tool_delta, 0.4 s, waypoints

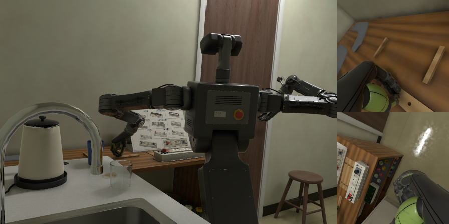R 504 203 1769, -93 33 -13, 26 88 41, 96, tips 15 -12 123, 21 106 124, 4 106 125, -13 107 122, -28 104 102. L -247 510 1803, 5 100 1, 100 -5 5, 1, tips 15 -39 124, 24 -53 125, 7 -58 125, -10 -40 60, -21 -40 55. Base. Camera 534, 1 14 99, 100 -6 0

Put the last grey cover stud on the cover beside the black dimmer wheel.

R500500500500500500500t500500500i500500500m500500500r500500500l500500500 L500500492500500500499t501490496i498504498m500506498r500499497l500499498 B500500500
